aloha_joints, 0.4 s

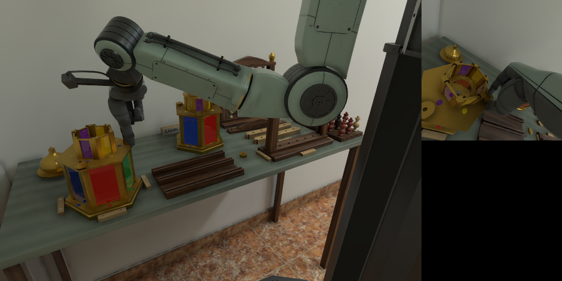R joints -4 -4 114 -35 -93 59, 499 -78 155, 0 -2 -100, 46 -89 2, 7, tips 13 38 148, 23 74 150, 8 54 83, -13 49 74. Torso joints 753. Base. Camera 201 469 423, 14 -89 -43, -99 -15 -1
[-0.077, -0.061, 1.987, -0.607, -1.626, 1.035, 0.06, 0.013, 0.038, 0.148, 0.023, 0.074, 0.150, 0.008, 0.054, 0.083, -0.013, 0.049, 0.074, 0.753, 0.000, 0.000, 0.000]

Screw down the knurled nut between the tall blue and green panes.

[-0.078, -0.061, 1.988, -0.609, -1.631, 1.040, 0.13, 0.021, 0.032, 0.148, 0.021, 0.080, 0.150, 0.008, 0.054, 0.082, -0.013, 0.049, 0.075, 0.753, 0.000, 0.000, 0.000]
